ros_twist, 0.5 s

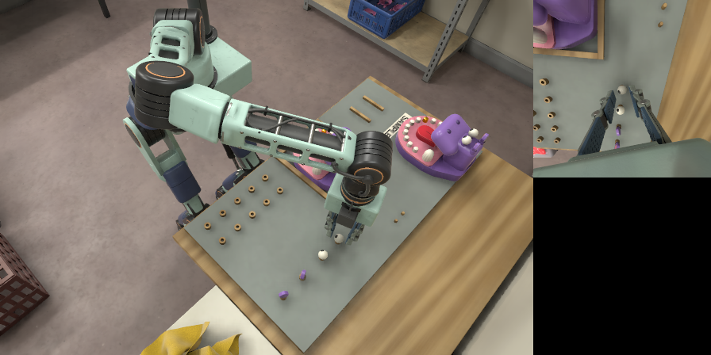R 602 -47 70, 0 0 -100, 94 34 0, 32. Base. Camera 741 -418 865, -38 38 -85, 70 71 0

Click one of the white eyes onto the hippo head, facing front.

twist: {linear: {x: 0.001, y: 0.004, z: -0.044}, angular: {x: 0.00, y: 0.00, z: 0.15}}
gripper: {position: 0.032}
cmd_vel: {linear: {x: 0.000, y: 0.000}, angular: {z: 0.000}}
